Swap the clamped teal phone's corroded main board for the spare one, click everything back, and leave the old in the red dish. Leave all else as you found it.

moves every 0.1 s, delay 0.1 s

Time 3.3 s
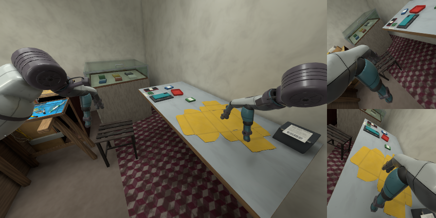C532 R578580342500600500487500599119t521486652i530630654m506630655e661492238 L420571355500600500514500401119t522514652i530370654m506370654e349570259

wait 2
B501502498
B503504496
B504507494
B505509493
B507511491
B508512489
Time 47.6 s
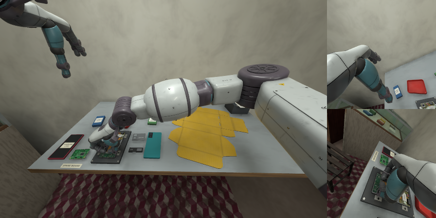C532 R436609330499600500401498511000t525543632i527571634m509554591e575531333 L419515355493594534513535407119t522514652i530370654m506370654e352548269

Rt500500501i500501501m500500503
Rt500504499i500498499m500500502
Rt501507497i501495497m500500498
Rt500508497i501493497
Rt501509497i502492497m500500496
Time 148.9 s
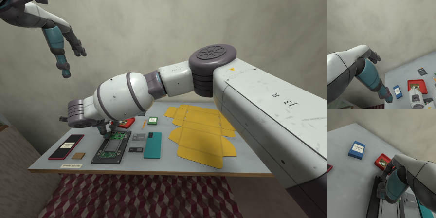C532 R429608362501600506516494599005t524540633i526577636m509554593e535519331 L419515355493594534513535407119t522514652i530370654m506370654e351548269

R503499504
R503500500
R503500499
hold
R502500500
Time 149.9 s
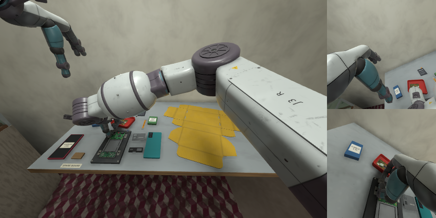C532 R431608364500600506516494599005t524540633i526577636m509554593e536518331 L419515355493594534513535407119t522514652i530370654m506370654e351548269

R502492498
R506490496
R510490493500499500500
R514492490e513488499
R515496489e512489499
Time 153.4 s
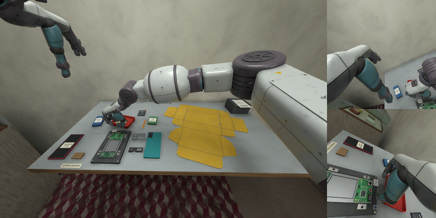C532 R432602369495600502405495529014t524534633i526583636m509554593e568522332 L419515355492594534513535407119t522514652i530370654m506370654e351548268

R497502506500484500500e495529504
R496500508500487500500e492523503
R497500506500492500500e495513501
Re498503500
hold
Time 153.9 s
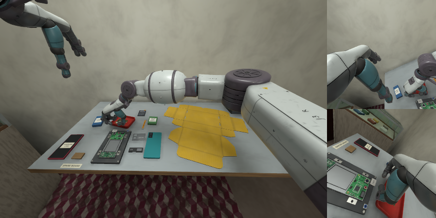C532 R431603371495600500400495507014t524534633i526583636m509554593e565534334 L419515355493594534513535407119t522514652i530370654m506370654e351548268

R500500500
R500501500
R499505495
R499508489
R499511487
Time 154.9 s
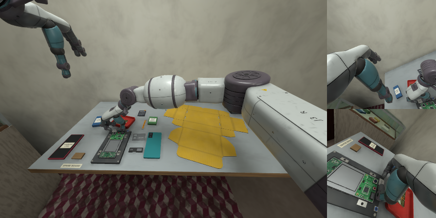C532 R430610366495600501400495508014t524534633i526583636m509554593e566536334 L419515355493594534513535407119t522514652i530370654m506370654e351548268

hold
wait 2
Rt500501501i500498500
Rt501505501i501495500
Ri501495500
Ri501495500
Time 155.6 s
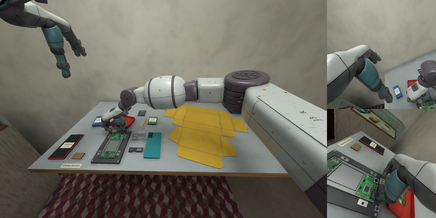C532 R430610366495600501400495508010t524537633i526580636m509554593e566535334 L419515355493594534513535407119t522514652i530370654m506370654e351548268

Rt500499500i500498500
Rt500499499i500498499m500500499
Rt500501498i500496498m500500496
R500500500
R500498500t501503499i501496499m500500496
R500495500m500500496
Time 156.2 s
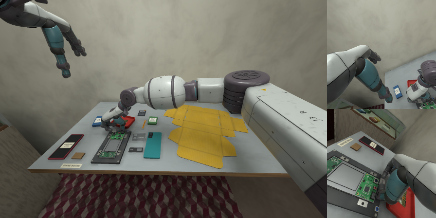C532 R430610366495600500400495508009t524536633i526577635m509554590e566535334 L419515355493594534513535407119t522514652i530370654m506370654e351548268

R501492499t500502499i500498499m500500496
R504490496m500500497
R508489492t500502500
R514491485e518489497
R518495480e522488496
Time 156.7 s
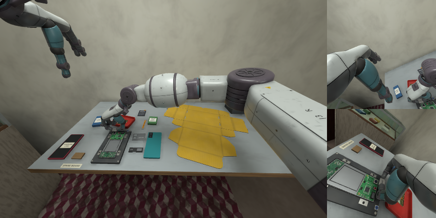C532 R432606364495600501400495508009t524536633i526577635m509554585e568533334 L419515355493594534513535407119t522514652i530370654m506370654e351548268

R519500481e522492496
R515502484499499500500e516496497
R511505489
R507506493
R504507496
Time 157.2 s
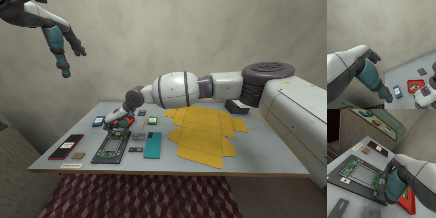C532 R440606356494600501400494507009t524536633i526577635m509554585e577529332 L419515355493594534513535407119t522514652i530370654m506370654e351548268

R501506498
R500504499
hold
hold
hold
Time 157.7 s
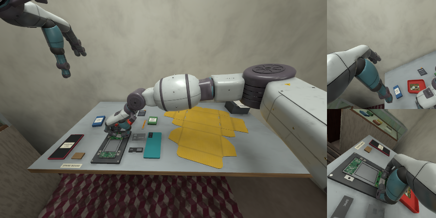C532 R441608355495600500400495507009t524536633i526577635m509554585e579530332 L419515355493594534513535407119t522514652i530370654m506370654e351548268

hold
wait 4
Rm500500501
Rt500501500i500499500
Rt500499500i500501500m500500499
Rm500500499
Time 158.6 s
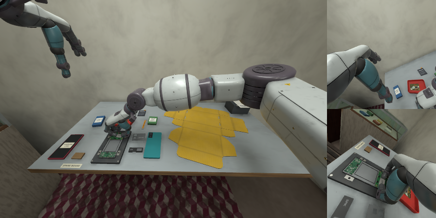C532 R441608355495600500400495507009t524536634i526577635m509554585e578530332 L419515355493594534513535407119t522514652i530370654m506370654e351548268

hold
Rt500497500i499505500m500500503
Rt500498500m500500506
Rm500500507
Ri500501500
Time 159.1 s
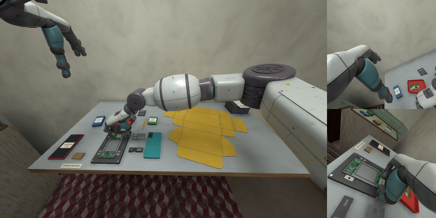C532 R441608355495600500400495507014t524534633i526582635m509554588e578530332 L419515355493594534513535407119t522514652i530370654m506370654e351548268

R500500501500503500500m500500503
R498499502501507500500
R497499502501507500500
R497499501500504500500
R499500501
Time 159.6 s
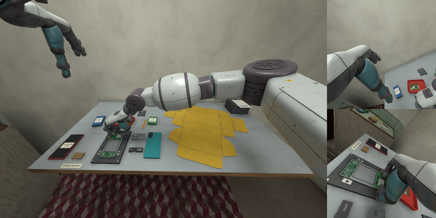C532 R440608355495600501401495515014t524534633i526582635m509554592e578527332 L419515355493594534513535407119t522514652i530370654m506370654e351548268

hold
hold
hold
R501499499
R502499497
R502499492
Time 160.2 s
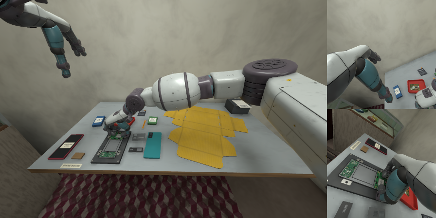C532 R440608355495600501401495515014t524534633i526582635m509554592e577527332 L419515355493594534513535407119t522514652i530370654m506370654e351548268

R501499485e503490498
R499499486e499492499
R496499493e497496500
R490501499e490500502
R483501502
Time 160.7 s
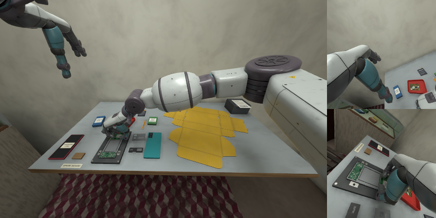C532 R440608350495600501401495515014t524534633i526582635m509554592e578525332 L419515355493594534513535407119t522514652i530370654m506370654e351548268

R484501502
R492501503
R499500504
R501500503
R500500502
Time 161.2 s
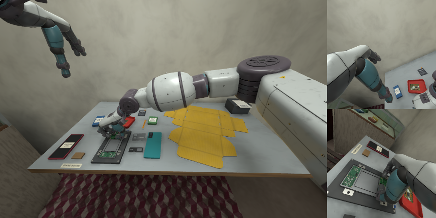C532 R435608352495600501401495515014t524534633i526582635m509554592e573525332 L419515355493594534513535407119t522514652i530370654m506370654e351547268

hold
R500500501
Rt501501500
R500499500
R500497498
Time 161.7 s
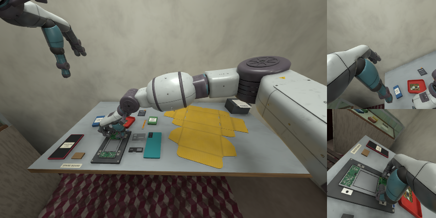C532 R435608352495600501401495515014t524534633i526582635m509554592e573526332 L419515355493594534513535407119t522514652i530370654m506370654e351547268

R500494498
R502491501
R505490507500498500500
R510490513500496500500
R513494518500495500500e512509499
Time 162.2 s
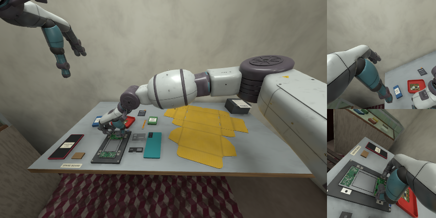C532 R436604354495600501401495514013t525535633i526582635m509554592e574525332 L419515355493594534513535407119t522514652i530370654m506370654e351547268

R514496520500495500500e511509499
R511499516500496500500
R506500508
R501500502
hold
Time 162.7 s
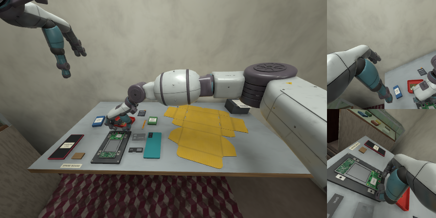C532 R441603361494600501400494507013t525535633i526582635m509554592e578530332 L419515355493594534513535407119t522514652i530370654m506370654e351548268

hold
hold
R503501503t499501500i500498500
R507501507500501500500t500504500i501495500
R511501511500503500500
R513501514500504501500i501495500
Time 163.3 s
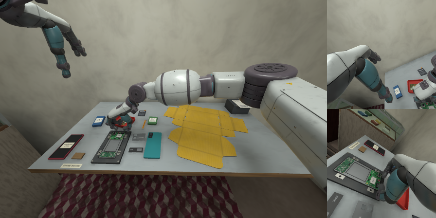C532 R443603362495600501400495508011t524536633i526580635m509554592e579530332 L419515355493594534513535407119t522514652i530370654m506370654e351548268

R516501516500504501500t500502500i500496500
R516501516500504500500e512499497
R510500511500503500500t500502500i500499500e507497498
Rt499499499i500499499e503498499
Rt500501499i501497499m500500498
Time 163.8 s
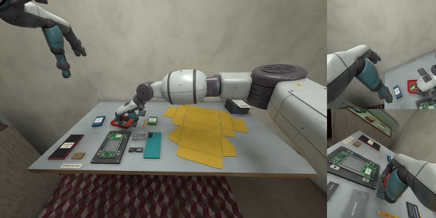C532 R449603369494600501401494514005t525540633i527575635m509554592e584530330 L419515355493594534513535407119t522514652i530370654m506370654e351548268

Rt500502500i500501500m500500501
R500502499t500502500i500499500m499500500
R500507494i500502501m500500501
R499512490500499500500i500501500
R499514490
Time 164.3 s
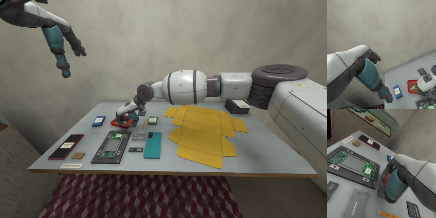C532 R449604368494600501401494515002t524541633i527574635m508554592e584531330 L419515355493594534513535407119t522514652i530370654m506370654e351548268

R500513494
R500511498e500501500
R500508500
R500504500
hold
